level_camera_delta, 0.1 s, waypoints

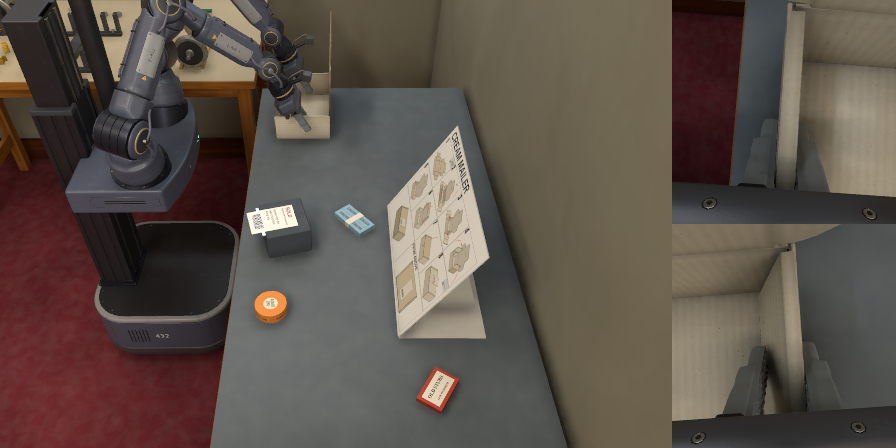R -87 1048 1488, 47 88 0, 2 -1 -100, 24. L -89 1065 1720, 47 88 1, 0 1 -100, 9. Base. Camera 1873, 0 70 71, 100 0 0

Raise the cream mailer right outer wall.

R502522492495501500483 L500504497500501500499 B500500499
